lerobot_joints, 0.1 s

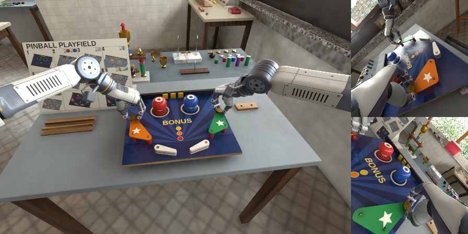R joints 95 56 -103 99 75 -47 27, 612 -245 889, 0 0 -100, 92 40 0, 15, tips 12 30 124, 23 63 125, 7 59 125, -10 43 56, -22 42 51. L joints 87 33 -91 75 117 -62 -52, 610 89 891, -1 -1 -100, -8 100 0, 16, tips 16 -31 124, 24 -63 125, 7 -62 125, -10 -43 56, -22 -42 51. Torso joints 619. Base. Head -7 44. Camera 133 -11 1334, 72 -9 -69, -12 -99 0
{"right_j1.pos": 95.5, "right_j2.pos": 56.5, "right_j3.pos": -103.1, "right_j4.pos": 99.4, "right_j5.pos": 75.5, "right_j6.pos": -46.7, "right_j7.pos": 26.6, "right_grip.pos": 16, "right_thumb_x.pos": 11.9, "right_thumb_y.pos": 30.3, "right_thumb_z.pos": 123.5, "right_index_x.pos": 22.7, "right_index_y.pos": 62.6, "right_index_z.pos": 124.8, "right_middle_x.pos": 6.7, "right_middle_y.pos": 58.8, "right_middle_z.pos": 124.7, "right_ring_x.pos": -10.0, "right_ring_y.pos": 43.1, "right_ring_z.pos": 55.5, "right_little_x.pos": -21.9, "right_little_y.pos": 42.0, "right_little_z.pos": 51.0, "left_j1.pos": 87.0, "left_j2.pos": 33.0, "left_j3.pos": -90.7, "left_j4.pos": 74.7, "left_j5.pos": 116.9, "left_j6.pos": -61.7, "left_j7.pos": -51.8, "left_grip.pos": 17, "left_thumb_x.pos": 16.1, "left_thumb_y.pos": -31.1, "left_thumb_z.pos": 124.3, "left_index_x.pos": 23.9, "left_index_y.pos": -62.5, "left_index_z.pos": 124.6, "left_middle_x.pos": 6.8, "left_middle_y.pos": -62.1, "left_middle_z.pos": 125.0, "left_ring_x.pos": -9.8, "left_ring_y.pos": -42.9, "left_ring_z.pos": 56.1, "left_little_x.pos": -21.8, "left_little_y.pos": -41.6, "left_little_z.pos": 50.6, "t1.pos": 618.8, "forward.pos": 0.0, "left.pos": 0.0, "turn_left.pos": 0.0, "pan.pos": -7.0, "tilt.pos": 43.8}

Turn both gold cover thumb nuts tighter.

{"right_j1.pos": 95.6, "right_j2.pos": 56.1, "right_j3.pos": -103.3, "right_j4.pos": 100.8, "right_j5.pos": 72.0, "right_j6.pos": -48.0, "right_j7.pos": 32.7, "right_grip.pos": 0, "right_thumb_x.pos": 28.4, "right_thumb_y.pos": 58.3, "right_thumb_z.pos": 111.5, "right_index_x.pos": 20.6, "right_index_y.pos": 49.1, "right_index_z.pos": 119.8, "right_middle_x.pos": 5.8, "right_middle_y.pos": 46.7, "right_middle_z.pos": 118.6, "right_ring_x.pos": -10.2, "right_ring_y.pos": 43.0, "right_ring_z.pos": 55.5, "right_little_x.pos": -21.3, "right_little_y.pos": 41.1, "right_little_z.pos": 51.7, "left_j1.pos": 86.9, "left_j2.pos": 32.3, "left_j3.pos": -90.4, "left_j4.pos": 73.7, "left_j5.pos": 117.4, "left_j6.pos": -63.6, "left_j7.pos": -54.4, "left_grip.pos": 1, "left_thumb_x.pos": 14.6, "left_thumb_y.pos": -60.1, "left_thumb_z.pos": 112.3, "left_index_x.pos": 21.6, "left_index_y.pos": -49.3, "left_index_z.pos": 119.9, "left_middle_x.pos": 6.1, "left_middle_y.pos": -49.6, "left_middle_z.pos": 119.6, "left_ring_x.pos": -9.9, "left_ring_y.pos": -43.1, "left_ring_z.pos": 56.0, "left_little_x.pos": -21.5, "left_little_y.pos": -41.6, "left_little_z.pos": 50.5, "t1.pos": 618.7, "forward.pos": 0.0, "left.pos": 0.1, "turn_left.pos": 0.0, "pan.pos": -7.2, "tilt.pos": 43.7}
